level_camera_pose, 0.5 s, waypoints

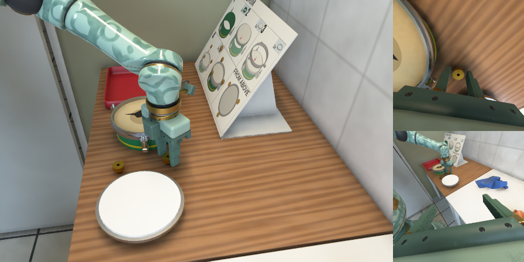R -209 228 -40, 36 47 81, 93 -11 -35, 110. L -62 480 522, 1 100 1, 66 0 -75, 36. Base. Camera 504, 0 62 79, 100 0 0
R448557240536547581593489465110 L484620380501600501566500425036 B500500500

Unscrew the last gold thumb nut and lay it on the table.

L484611381501600501535501406037
